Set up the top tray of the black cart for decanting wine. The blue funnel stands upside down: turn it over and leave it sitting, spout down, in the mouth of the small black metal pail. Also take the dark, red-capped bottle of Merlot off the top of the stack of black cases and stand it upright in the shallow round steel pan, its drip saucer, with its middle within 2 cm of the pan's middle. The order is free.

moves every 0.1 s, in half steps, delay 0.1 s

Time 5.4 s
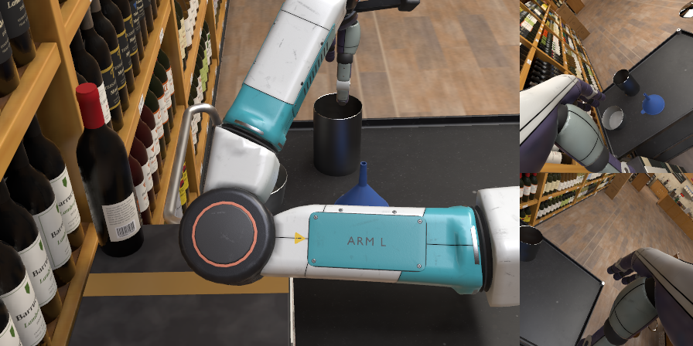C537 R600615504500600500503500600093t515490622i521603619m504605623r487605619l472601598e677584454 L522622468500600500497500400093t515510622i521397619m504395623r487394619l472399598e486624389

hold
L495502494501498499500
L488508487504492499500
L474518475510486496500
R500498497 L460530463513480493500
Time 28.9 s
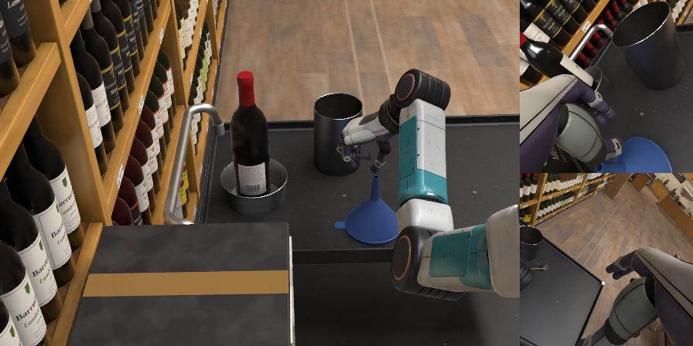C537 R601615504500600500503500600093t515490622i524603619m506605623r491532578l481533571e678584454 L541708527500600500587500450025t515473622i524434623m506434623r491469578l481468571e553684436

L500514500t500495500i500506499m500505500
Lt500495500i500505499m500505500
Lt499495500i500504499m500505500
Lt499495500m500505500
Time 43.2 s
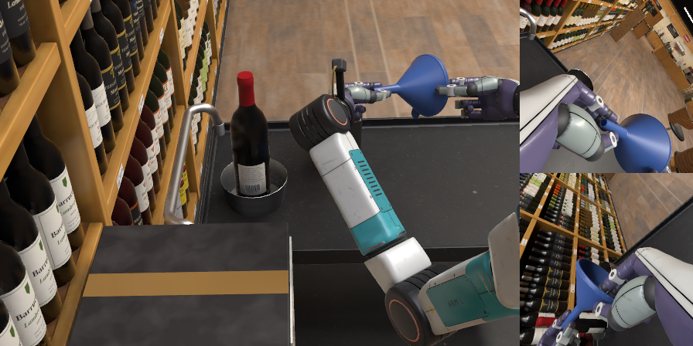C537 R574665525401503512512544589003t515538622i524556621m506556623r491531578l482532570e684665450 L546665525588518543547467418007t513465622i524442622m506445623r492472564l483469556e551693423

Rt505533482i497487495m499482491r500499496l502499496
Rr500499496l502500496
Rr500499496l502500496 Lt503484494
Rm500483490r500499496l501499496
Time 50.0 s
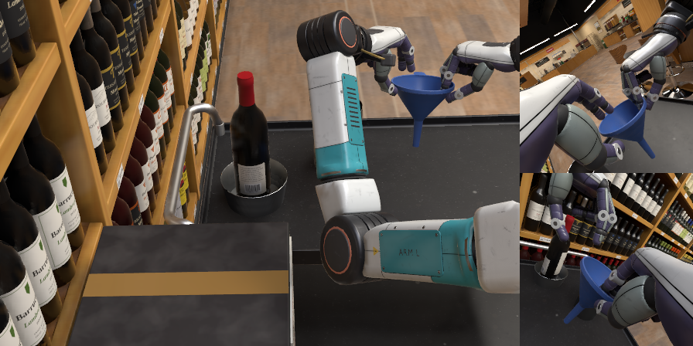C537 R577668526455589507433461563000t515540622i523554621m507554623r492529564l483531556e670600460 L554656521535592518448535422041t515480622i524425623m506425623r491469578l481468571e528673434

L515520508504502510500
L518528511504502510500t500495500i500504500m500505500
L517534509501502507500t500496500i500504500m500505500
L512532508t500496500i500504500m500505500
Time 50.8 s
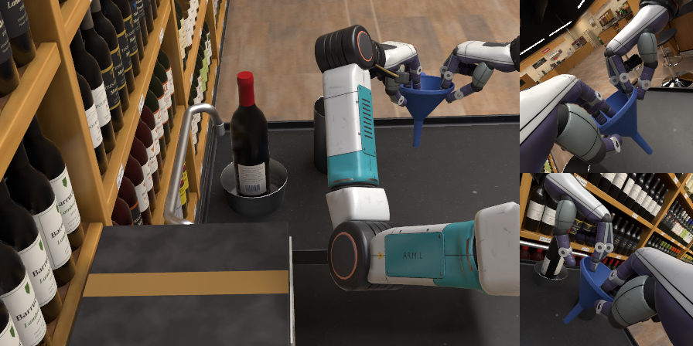C537 R577668526455589507433461563000t515540622i523555621m507554623r492529564l483531556e670600460 L558666524528594519444533424020t515470622i524434623m506436623r491469578l481468571e531676433

Lt500495500i500504500m500505500
Lt500495500i500504499m500505500
Lt500496500i500504499m500505500
Lt500495500m500505500
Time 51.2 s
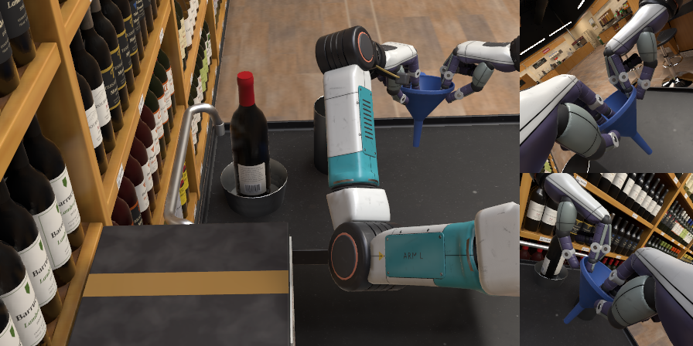C537 R577668526455589507433461563000t515540622i523555621m507554623r492529564l483531556e670600460 L558666524528594519444533423010t515465622i524439623m506442623r491469578l481468571e531676433

Lt500495500m500505500
Lt500495500m501500500
Lt500500499i500499500m500500499
hold
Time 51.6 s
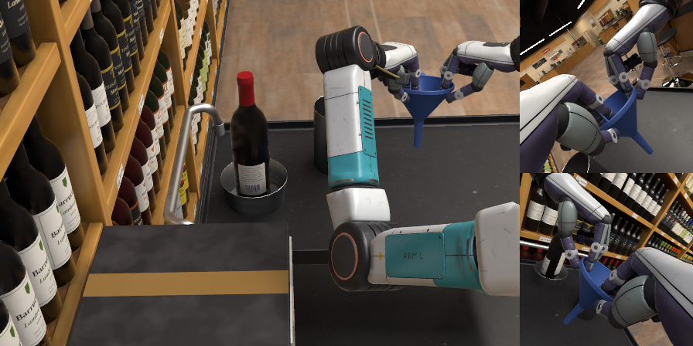C537 R577668526455589507433461563000t515540622i523554621m507554623r492529564l483531556e670600460 L558666524528594519444533423004t515461623i524441622m507444624r491469578l481468571e531676433

hold
Lt501491497i499498500m500504498r500500499l501500499
Lt502479492i499505499m499510496r500501496l501500497
Lt504469485i498511497m499516492l502501496
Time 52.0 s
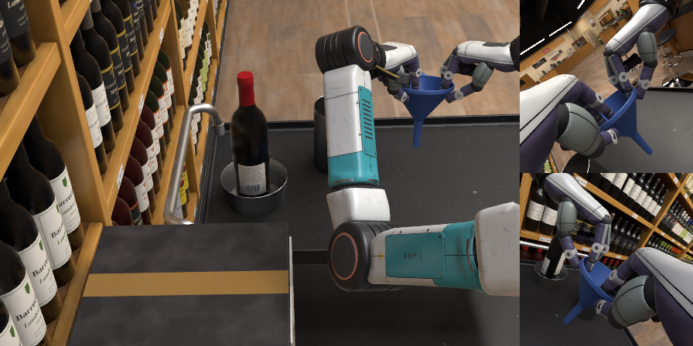C537 R577668526455589507433461563000t515540622i523554621m507554623r492529564l483531556e670600460 L558666524528594519444533423005t515462622i524440622m506444623r491469578l481468571e531676433

Lt505470483i498512496m498518490r500501496
Lt505472484m500520489r500501496l502500496
Lt507472484r500501496l502500496
Lt506472484r500501496
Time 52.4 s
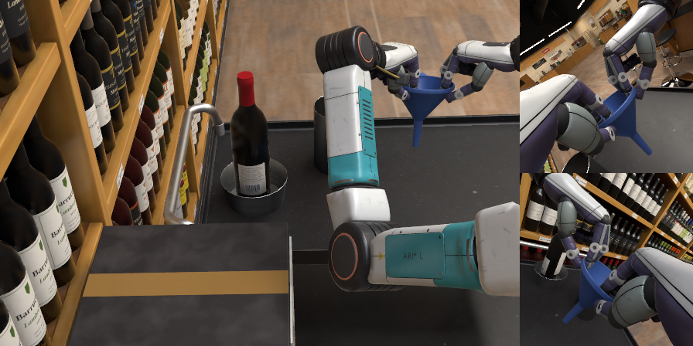C537 R577668526455589507433461563000t515540622i524555621m507554623r492529564l483531556e670600460 L558666524528594519444533424000t514457621i522444621m505444623r491470574l483469566e531676432

Lr500501496l501501496
hold
Li499507498r500501496l500500496
Lr500501496
hold
Ri498491497 Lr500500496l501499498
Rt501517493i499495499m498491496r500500499
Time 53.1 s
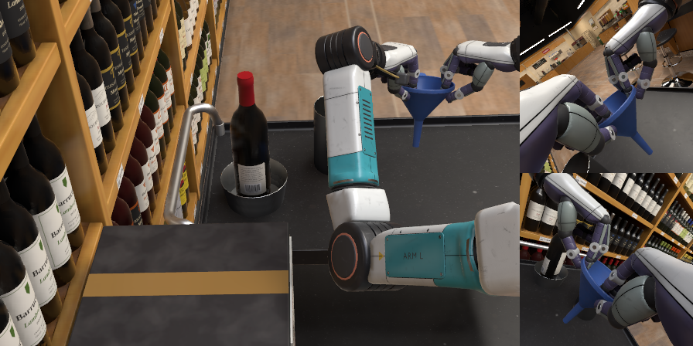C537 R577668526455589507433461563000t515540622i524555621m507554623r492529564l483531556e670599460 L558666524528594519444533424000t514458621i522445621m506444623r492472567l483469558e531676432

Rt500499500i501500500m500499500r500499500
Ri500501500m500501500r499500500
Rr500500499 Lm499520489r500499497
Rt500500499i499501500m500501499r500501500
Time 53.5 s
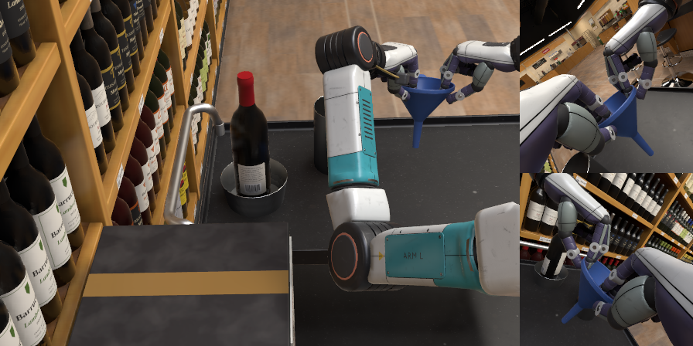C537 R577668526455589507433461563003t515538623i524556622m507555623r492529565l483531557e670600460 L558666524528594519444533424000t514458621i522444621m506444623r492472565l483469556e531676432

Ri500501500m500501499
Rt500496499i500505501m501505499l500500501
Rt500493499i500509501m500508500r499501504l500500502
Rt500490500i500514501m500510500r499501506l500500509
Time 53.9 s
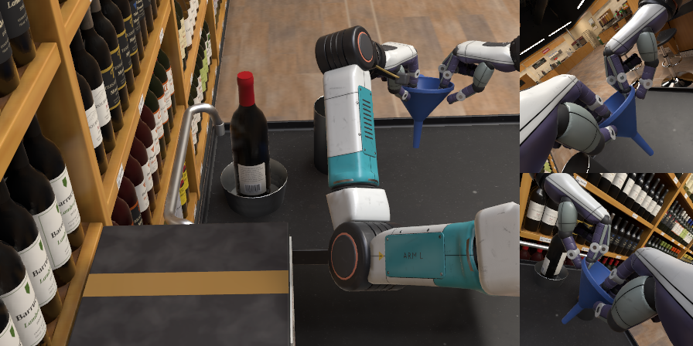C537 R577668526455589507433461563008t515536622i524560622m507558622r492529565l483531557e670600460 L558666524528594519444533424000t515458621i522444621m506444623r492471564l483468556e531676433

Rt500490500i500517500m499510500l500500506
Ri500512499l500501509
Ri500502499m499504500r500501503 Lt503472484i499509496m499517490
Ri500495500r500501503l500501506
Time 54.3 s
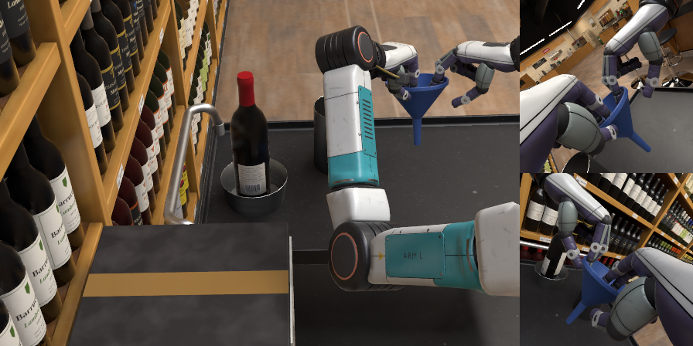C537 R577668526455589507433461563032t515526622i524577623m507569622r492530572l482531565e670600460 L558666524528594519444533423000t516458621i522443621m506446622r492471564l483468556e531676433

Rr500501503l500501505
R504492499r500500502l500501502
R509484498i500498500r500500502l500501502
R517468495
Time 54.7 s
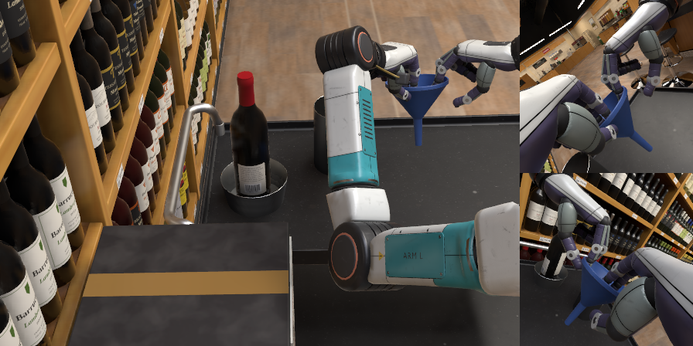C537 R578667526455589507433461563031t515525622i524571623m506570622r492532577l482532569e670599460 L558666524528594519444533423000t516457621i522443621m506446622r492471564l483468556e531676433

R529454493
R544452489i500498500 L496498504503496500500
R557466483 L488496511506492500500t501473484i499510497
R566480480 L478492526508486500500
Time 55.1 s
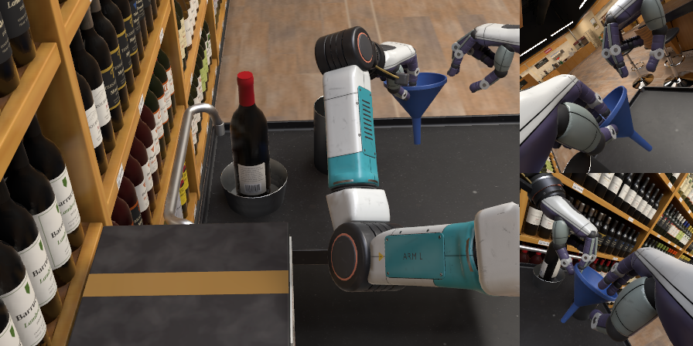C537 R587658523455589508433461563030t515525622i524570623m506571623r492532578l482532570e679590456 L557665525528593522447534423000t516457621i522443621m506446622r492471564l483468556e531676432

R567492479 L464486541511476500500
R557498480 L454482550514470501500
R540500485 L451482556517468501500
R522500491 L448482559518466499500
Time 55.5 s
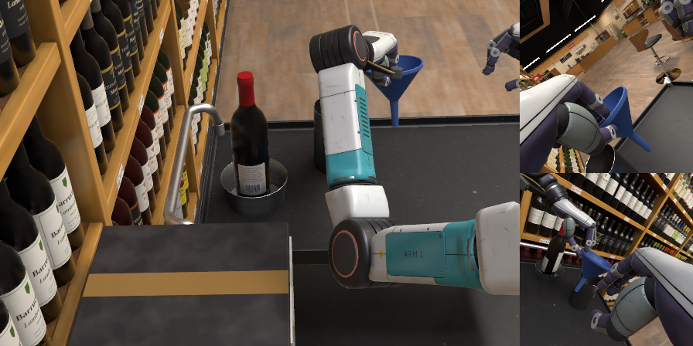C537 R599657520455589508433460563030t515525622i524570623m506570623r492532578l482532570e690588454 L549663535523591534460540418000t516457621i522443621m506446622r492471564l483468556e531675433

L448482559518466499500
L448484559518466502500
L448488559518466502500
L455508552517470501500t500473485
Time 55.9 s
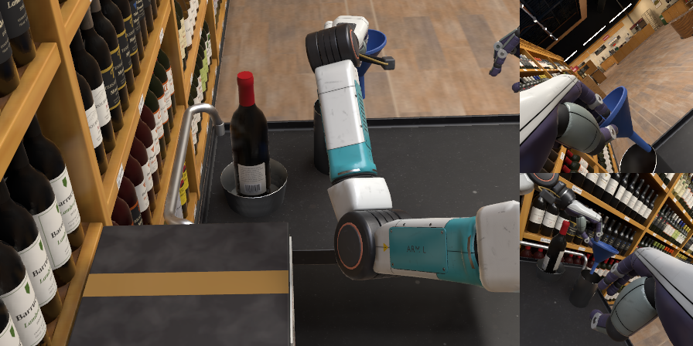C537 R600657519455589507433461563030t515525622i524570623m506570623r492532578l482532570e692588453 L537659549512586550481551416000t516457621i522443621m506446622r492471564l483468556e533674436

L470538538511478500500
L482552522508486500500
L491544508
L499526501
